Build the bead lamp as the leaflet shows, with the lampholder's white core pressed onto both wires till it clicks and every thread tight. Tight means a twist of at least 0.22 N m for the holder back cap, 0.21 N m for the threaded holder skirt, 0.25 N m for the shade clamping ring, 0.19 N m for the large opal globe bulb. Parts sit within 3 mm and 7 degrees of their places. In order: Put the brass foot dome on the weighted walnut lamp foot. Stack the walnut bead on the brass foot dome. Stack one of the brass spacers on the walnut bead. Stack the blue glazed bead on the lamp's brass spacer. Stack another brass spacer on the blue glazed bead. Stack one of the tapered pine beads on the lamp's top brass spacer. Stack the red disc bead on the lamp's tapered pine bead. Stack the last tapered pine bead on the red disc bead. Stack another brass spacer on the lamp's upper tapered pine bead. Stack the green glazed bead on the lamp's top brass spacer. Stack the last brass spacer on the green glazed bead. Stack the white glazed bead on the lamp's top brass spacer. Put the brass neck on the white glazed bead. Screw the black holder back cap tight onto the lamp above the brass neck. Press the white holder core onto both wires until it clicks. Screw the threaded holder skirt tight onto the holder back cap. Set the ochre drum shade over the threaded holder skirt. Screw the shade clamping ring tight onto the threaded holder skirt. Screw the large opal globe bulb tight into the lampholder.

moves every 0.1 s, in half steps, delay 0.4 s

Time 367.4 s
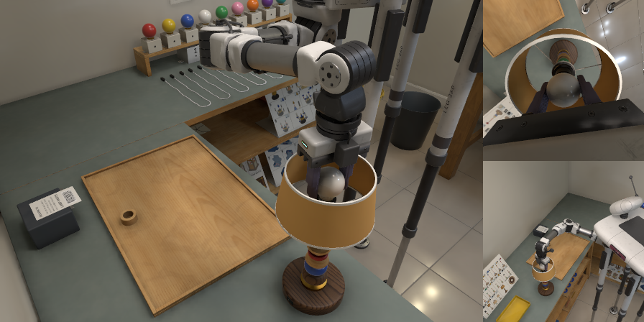C538 R535617375500600500595500530053e486576449

R500500498500614498500
R500500498498614498500
R500500498498614498500
R500500498498614498500
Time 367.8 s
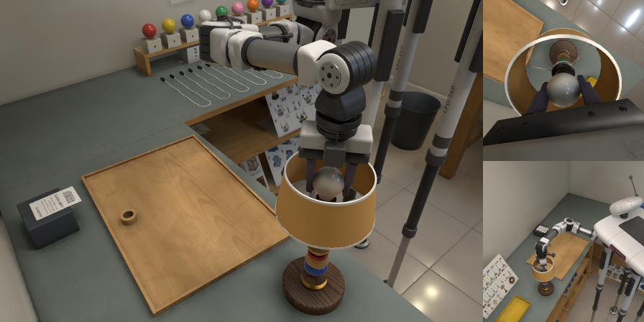C538 R535617375500600500592500461053e486573449

R500500498498614498500
R500500498498614498500
R500500498498614498500
R500500498498614500500
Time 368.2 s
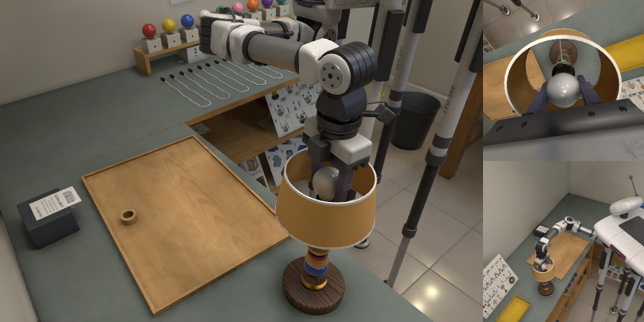C538 R535617375500600501542501409053e487571450

R498500498498612500500
R498502500498612500500
R498502500498614500500e500488506
R498502500498614500500e496504500
